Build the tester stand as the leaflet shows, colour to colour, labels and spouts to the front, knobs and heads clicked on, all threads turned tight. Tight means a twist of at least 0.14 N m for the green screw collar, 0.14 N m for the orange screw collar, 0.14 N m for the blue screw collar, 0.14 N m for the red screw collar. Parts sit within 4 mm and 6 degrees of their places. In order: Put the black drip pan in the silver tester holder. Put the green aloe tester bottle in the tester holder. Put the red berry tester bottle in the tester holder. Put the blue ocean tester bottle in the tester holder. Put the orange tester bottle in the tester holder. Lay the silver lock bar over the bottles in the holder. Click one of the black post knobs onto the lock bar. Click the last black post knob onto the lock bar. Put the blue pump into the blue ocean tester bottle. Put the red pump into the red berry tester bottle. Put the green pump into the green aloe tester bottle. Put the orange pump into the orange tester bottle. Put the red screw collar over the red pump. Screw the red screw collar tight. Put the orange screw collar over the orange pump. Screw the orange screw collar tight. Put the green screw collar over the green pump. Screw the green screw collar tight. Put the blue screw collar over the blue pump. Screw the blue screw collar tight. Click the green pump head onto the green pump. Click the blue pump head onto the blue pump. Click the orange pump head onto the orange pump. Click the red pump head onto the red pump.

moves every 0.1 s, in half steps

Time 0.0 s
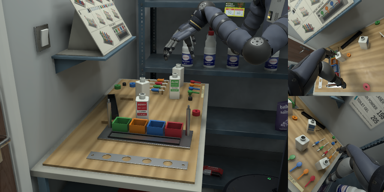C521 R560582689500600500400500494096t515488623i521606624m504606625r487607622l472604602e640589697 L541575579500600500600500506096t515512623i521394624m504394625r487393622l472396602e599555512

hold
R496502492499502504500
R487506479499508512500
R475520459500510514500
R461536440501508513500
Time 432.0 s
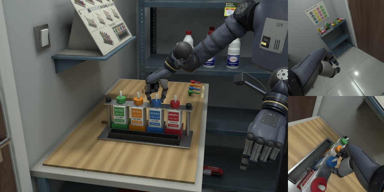C521 R513609539500600500400500508017t512523624i516566625m507545563r490543556l478542551e558589610 L561598406475597497544514589000t515463624i517443626m506456574r490460566l479461560e658537401

Rt501497500i501504500
Rt502493500i500509500m500499503r500499502l500499501
Rt503493500m500499507r501497503l500500503
Rt503494500i499506500m500498507r500499505l500499504
Rt502499500m499499507r500499503l501497504
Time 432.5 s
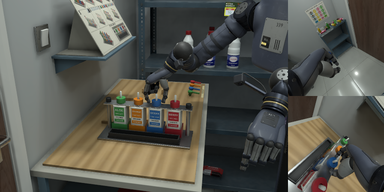C521 R513609538500600500400500507029t514516624i516575625m507544569r490541559l478541554e558590610 L561598406475597497544514589000t515463624i517443626m506456574r490460566l479461560e658537400

Rt501501500m499500505r500501505l501498505
Rt500502500r500499505
Rr500499505
R501500498500496500500m500500501l500500502
R501500496500486500500
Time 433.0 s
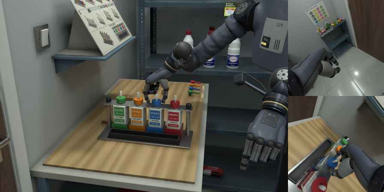C521 R513609538500600500400500506028t515517624i515576625m506544574r490540566l479539559e558589610 L561598406475597497544514589000t515463624i517443626m506456574r490460566l479461560e658537401

R500498493500476500500
R502498494500468500500
R501500496500464500500
R501500498500464500500
R500500500498464499500
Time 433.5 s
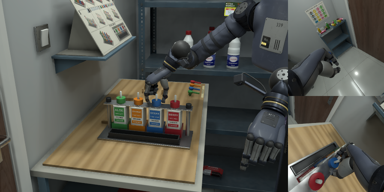C521 R514609537500600501403500477028t515517624i515576625m506543574r490540566l478539560e558587616 L561598406475597497544514589000t515463624i517443626m506456574r490460566l479461560e658537400

R500500500498464499500
R500500500500468500500
R500500500499472502500
R500500500499480502500
hold
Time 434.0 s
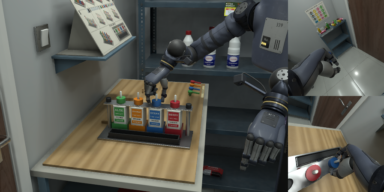C521 R514609537500600501413500451028t515517624i515576625m506543574r490540566l478539560e558584623 L561598406475597497544514589000t515463624i517443626m506456574r490460566l479461560e658537401

R500498500498498499500
hold
hold
Rt500505500i500495500
hold
hold
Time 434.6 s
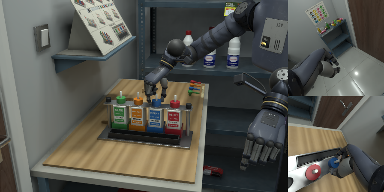C521 R514609537500600500413500450023t515520624i516573625m506543574r490540566l478539560e558584623 L561598406475597497544514589000t515463624i517443626m506456574r490460566l479461560e658537401

Rt500499500i499496500
Rt500499500i499496500
Ri500495500
Rt500502500i500499500
Rt501510499i502491498m500500499r500500499l501500499
Rt501519496i502483495m500500497r500500497l501500497
Rt502523494i503478493
Rm500500497r500500497
R500500500t502523494i503477493m500500497r500500497l501500497
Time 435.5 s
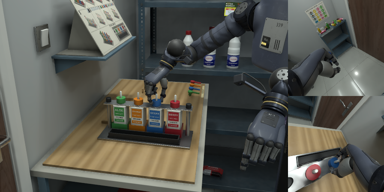C521 R514609537500600500413500450019t515522624i515568625m506543571r490540563l479539557e558584623 L561598406475597497544514589000t515463624i517443626m506456574r490460566l479461560e658537400

Rm500500497
Rm500500497r500500497
R500500500500508500500m500500497r500500497l500500498
R499500502500520500500
R499500502500530500500m500500497r500501497l500501498
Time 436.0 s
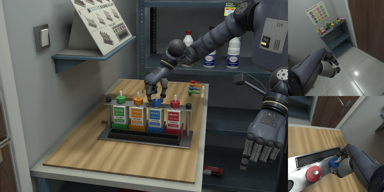C521 R514609537500600500410500456019t513522624i515568625m506544566r490540559l479539553e558585622 L561598406475597497544514589000t515463624i517443626m506456574r490460566l479461560e658537401

R499500502503536499500e494510472
R499500502503540499500t507523494m500501497l500501499
R499500502500540500500
R501500503500538500500t512524494r499501499l500501499
R502500504500536500500
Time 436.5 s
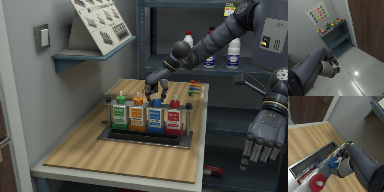C521 R513609537500600500401500490019t509522624i516567625m506544563r490541557l479541552e558588613 L561598406475597497544514589000t515463624i517443626m506456574r490460566l479461560e658537400

R503500499500530500500
R502500497501522498500t513524494i503480493r500502499
R502500497503514499500
R502500497500508500500
Rt517524494i501480493l500501500
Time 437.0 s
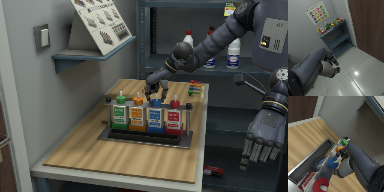C521 R513609537500600500400500507018t507523624i517566625m506544563r490543556l478541551e558590608 L561598406475597497544514589000t515463624i517443626m506456574r490460566l479461560e658537400

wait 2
Rt509512498i500490497
R501498498t500501500i501500500l500499500
R501496498t500499500i501501500
R501492498t501497500i501502500
R501466498t501496500i500503500
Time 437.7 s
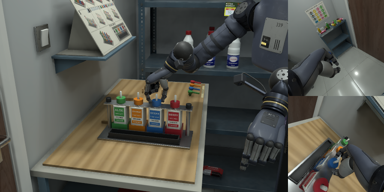C521 R513608537500600500400500508021t506521624i517569625m506544563r490543556l478541551e557590608 L561598406475597497544514589000t515463624i517443626m506456574r490460566l479461560e658537400

R501442498500498500500t504493500i500508500m500499503r500499502l501500501e474478488
R501444496502486501500t505493500i498510500m500500506r500497503l501497503
R499460490500476500500t506496501m500498507r500498506l501498505
R499472480500468500500m500500506r500499504l500499503
R499476473500464500500t503501500i499501500m500500505r500500503l500500502
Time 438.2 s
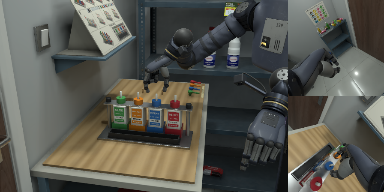C521 R513596534500600500400500492032t513514624i516579625m506543570r490541561l478539555e552585607 L561598406475597497544514589000t515463624i517443626m506456574r490460566l479461560e658537400

R503466463500464500500m500501504r500500502l500500502
R504454457500464500500r500500502
R503452459498464499500t501500500r500500502
R502454465498464499500r500500502l501500502
R497460476500464500500r500500502
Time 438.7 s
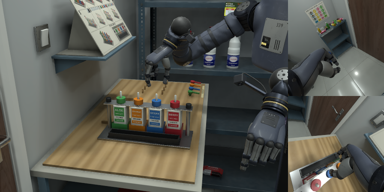C521 R514585524500600500409500458032t515515624i515579625m506544574r490540564l478539557e547579602 L561598406475597497544514589000t515463624i517443626m506456574r490460566l479461560e658537401

R494470487500466500500r500500502
R494482494498474499500l500500501
R497492498498480499500l500500501
hold
hold
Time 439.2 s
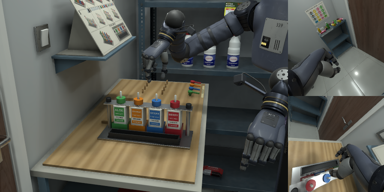C521 R513580522501600500421501439032t515514624i515579625m506544574r490541566l479539559e545576603 L561598406475597497544514589000t515463624i517443626m506456574r490460566l479461560e658537401

hold
B500500496
B500500486
B500500472
R498500503 L498498503 B500500458
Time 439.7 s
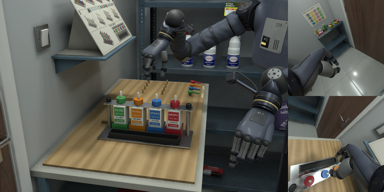C521 R512580529501600500417501444032t515514624i515579625m506544574r490541566l479539559e548576607 L553598411475597499549514586000t515463624i517443626m506456574r490460566l479461560e652537400

L497498505 B500500446
R499500504 B500500437
L498500503 B500500432
R501500503 B500500429
B500500429
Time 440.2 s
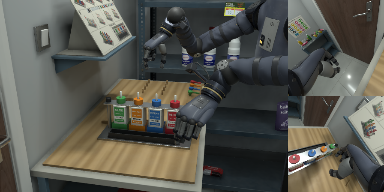C521 R513580565501600500406501466032t515514624i515579625m506544574r490541566l479539559e566576630 L523598439476597505569514571000t515463624i517443626m506456574r490460566l479461560e618538404

B500500432
B500500439
B500500448
B500500460
R501500496 L502500497 B500500474
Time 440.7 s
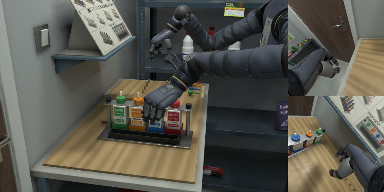C521 R521580591501600500401500486032t515514624i515579625m506544574r490541566l479539559e587576645 L506598467477597509582514556000t515463624i517443626m506456574r490460566l479461560e588538414

B500500488
R499500494 L502500494
hold
hold
hold
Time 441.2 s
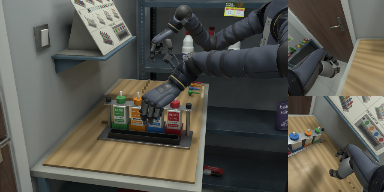C521 R521580592501600500401501487032t515514624i515579625m506544574r490541566l479539559e589576646 L505598467477597510582514555000t515463624i517443626m506456574r490460566l479461560e586537415

hold
Rt500499500i500501500
Rt500495501i501506501m500500508
Rt500486501i504513501m499508528
Rt500479500i505521500m499534547
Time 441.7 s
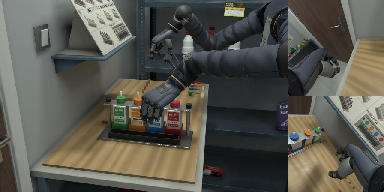C521 R521580592501600500401501487046t515506625i517588626m505546592r490541566l479539559e589576646 L505598467477597510582514555000t515463624i517443626m506456574r490460566l479461560e586537415

Rt501479498i506520498m500557542
Ri504511498m501547524
Ri504505498m501531504
Rm501514499
hold
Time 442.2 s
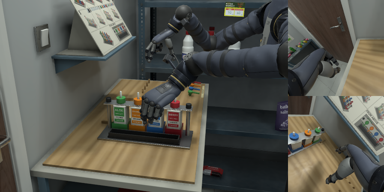C521 R521580592501600500401501487096t516489623i523601626m506604625r490541566l479539559e589576646 L505598467477597510582514555000t515463624i517443626m506456574r490460566l479461560e586537415

hold
hold
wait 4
R515514517500488500500t499506501i500500499m500497500
R530528534503476499500t499516501i500492499m500488500
R540538548503470499500t500516501i500491499m500487500
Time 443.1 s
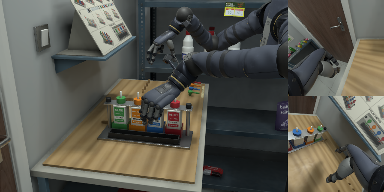C521 R524583595501600501402501478091t515494624i523599627m507602625r490541566l479539559e594577651 L505598467477597510582514555000t515463624i517443626m506456574r490460566l479461560e586537415

R543544555502466501500t500513500m500487500
R545548554502464501500t500513500i500491499m500488500
R545548554503464499500t500508500i500487500m500488500
R545546552503464499500t500508500i500487500m500488500
R545544552503464499500t500505500i500494500m500495500
